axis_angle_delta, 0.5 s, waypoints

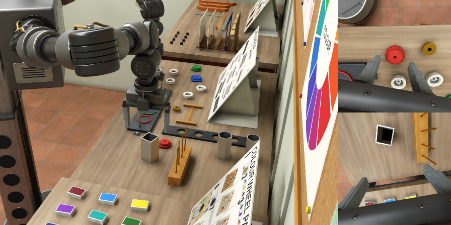R 380 -390 184, 0 0 -100, 93 -38 0, 110. L 494 250 56, 0 0 -100, 63 77 0, 56. Base. Camera 248 -1415 860, 16 84 -52, 98 -18 2

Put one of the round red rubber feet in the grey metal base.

right position: 0.0 0.0 -0.1; rotation: 0.94 -0.31 -0.11 0.1
left position: 0.1 0.1 -3.3; rotation: 0.04 0.01 -1.00 0.5
